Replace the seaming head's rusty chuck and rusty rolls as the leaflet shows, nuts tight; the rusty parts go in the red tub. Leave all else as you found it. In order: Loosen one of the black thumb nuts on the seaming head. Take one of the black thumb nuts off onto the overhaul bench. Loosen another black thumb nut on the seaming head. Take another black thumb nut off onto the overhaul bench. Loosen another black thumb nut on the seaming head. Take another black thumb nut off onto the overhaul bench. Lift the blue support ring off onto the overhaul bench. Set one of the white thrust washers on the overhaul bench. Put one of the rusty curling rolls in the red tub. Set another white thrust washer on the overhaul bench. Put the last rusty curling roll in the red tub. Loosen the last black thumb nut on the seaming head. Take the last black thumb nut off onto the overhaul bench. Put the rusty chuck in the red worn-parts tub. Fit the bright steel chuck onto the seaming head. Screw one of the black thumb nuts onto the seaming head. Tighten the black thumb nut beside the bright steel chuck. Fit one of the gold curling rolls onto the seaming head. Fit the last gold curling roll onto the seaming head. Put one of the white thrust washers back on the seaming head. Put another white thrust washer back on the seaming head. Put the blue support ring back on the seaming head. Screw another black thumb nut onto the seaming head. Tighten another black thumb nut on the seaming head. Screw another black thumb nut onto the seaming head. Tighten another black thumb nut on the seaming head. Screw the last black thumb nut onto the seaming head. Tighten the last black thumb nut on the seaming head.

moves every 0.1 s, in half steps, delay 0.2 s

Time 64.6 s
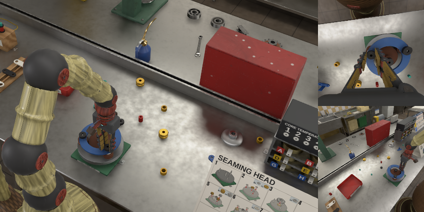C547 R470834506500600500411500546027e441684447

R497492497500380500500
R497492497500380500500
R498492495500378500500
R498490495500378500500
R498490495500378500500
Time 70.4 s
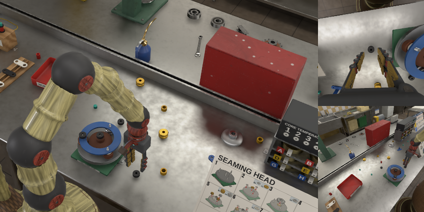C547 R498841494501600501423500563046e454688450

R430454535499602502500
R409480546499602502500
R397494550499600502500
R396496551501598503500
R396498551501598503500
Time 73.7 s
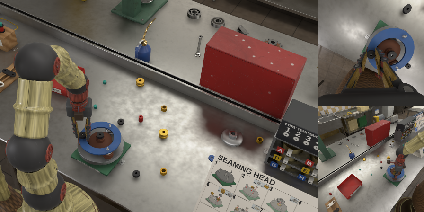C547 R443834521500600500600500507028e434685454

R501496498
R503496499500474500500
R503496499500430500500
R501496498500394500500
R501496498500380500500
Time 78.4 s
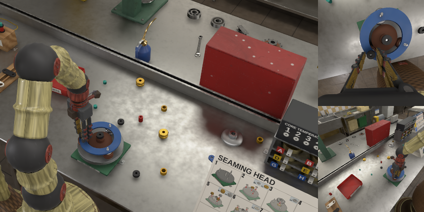C547 R444834522499600500557500418037e434686454

R499498497500620500500
R501498496498620499500
R501496496498620499500
R501496498500622500500
R499496497500622500500
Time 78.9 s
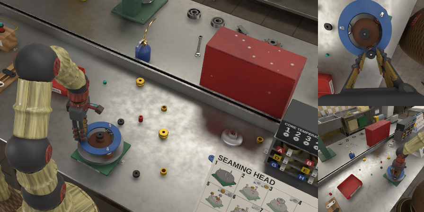C547 R444834522500600500458500409037e434686455

R500498496500622500500
R500498496500620500500
R499498497500620500500
R499496497500622500500
R501496498500622500500
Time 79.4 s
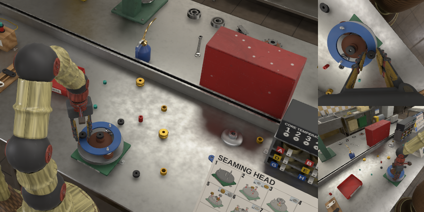C547 R444834522500600500400500491037e434686454

R501496496500620500500
R501496496499620502500
R500498496499622502500
R499498497500622500500
R499498497500620500500
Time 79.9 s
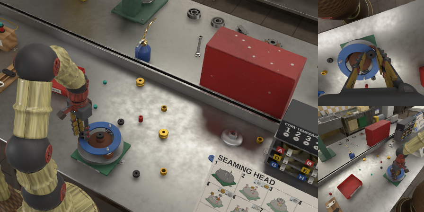C547 R444834522500600500443500582037e434686454

R501496498500612500500
R501496496500574500500
R501496498500532500500
R499496497
hold
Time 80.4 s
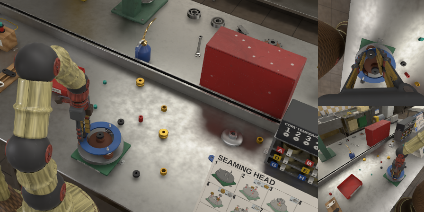C547 R444834522500600500522500598037e434686455

hold
R501498496501500498482
hold
R499498497500500500500
R499496497
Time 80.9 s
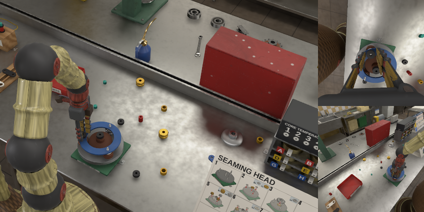C547 R444834522500600500525500597037e434686454

hold
hold
hold
hold
R501496498502474501500
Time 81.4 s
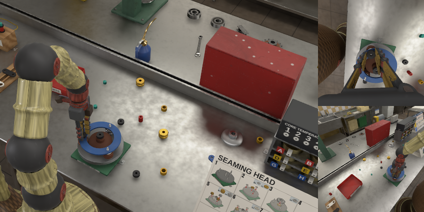C547 R444834521500600500525500597028e434686455

R501496498502430501500
R501496498502394501500
R501496498502380501500
R499496497502378501500
R499496497502380501500
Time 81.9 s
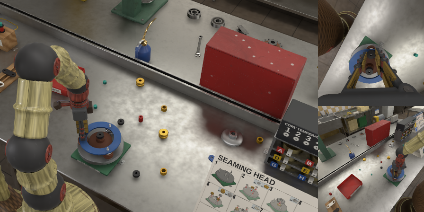C547 R444834522500600500464500593027e434686455

R499496497502380501500
R499496497502378501500
R499496497502378501500
R500496496502380501500
R500496496500380500500
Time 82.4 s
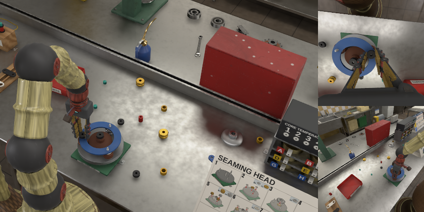C547 R444834522500600500403500526027e434686454

R500496496500378500500
R500496496500378500500
R501496496500378500500
R501496496500378500500
R501498496500378500500
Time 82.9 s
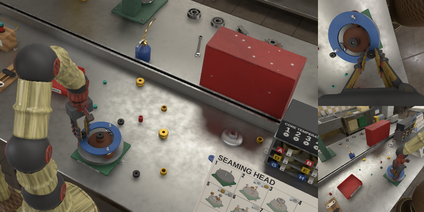C547 R444834522500600500437500423027e434686454

R501498496501380498500
R501498496501380498500
R501498496501378498500
R501498496500378500500
R503498497500378500500
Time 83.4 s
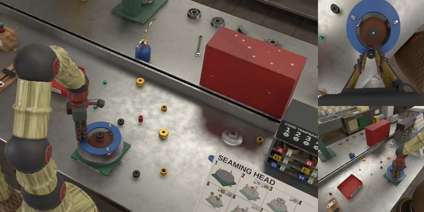C547 R443834522500600500535500406027e434686454

R503498497502378501500
R503498497503404499500
R503498497503448499500
hold
hold
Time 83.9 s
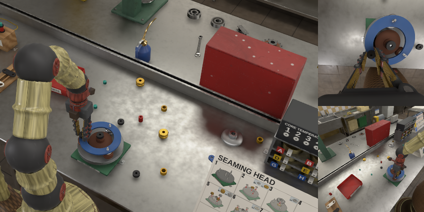C547 R443834522500600500594500465027e434686454

hold
R503498497500500500510
hold
hold
hold
hold
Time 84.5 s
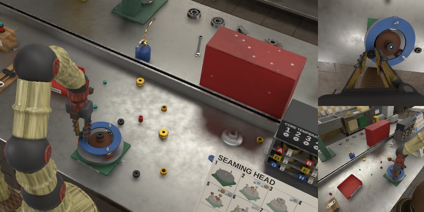C547 R443834522500600500594500466027e434686454

hold
R498496499501526498500
R498496499500570500500
R499496497500606500500
R501496496500620500500
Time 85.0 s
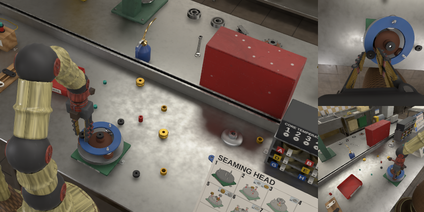C547 R444834522500600500585500448037e434686454

R501496496500622500500
R499498497500622500500
R499498497500620500500
R499498497500620500500
R501496498500620500500
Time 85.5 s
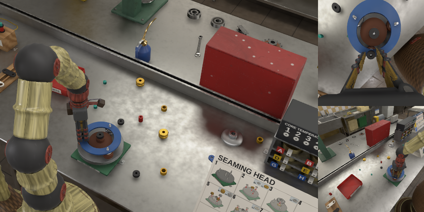C547 R444834522500600500498500400037e434686454

R501496496500622500500
R501496496500622500500
R500498496500622500500
R499498497499620502500
R499498497499620502500
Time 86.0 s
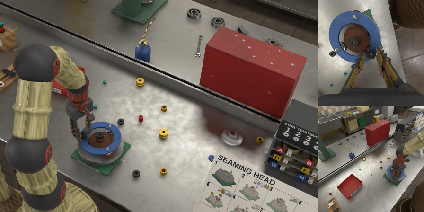C547 R444834522500600501412500452037e434686454

R501496498500620500500
R501496496500622500500
R500496496500622500500
R500496496500622500500
R499498497500620500500
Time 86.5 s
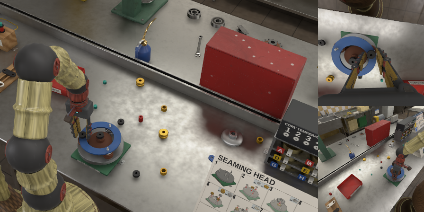C547 R444834522500600501415500552037e434686454

R501498498499620502500
R501498498499620502500
R501496498500622500500
R499496497500596500500
R500496496500552500500
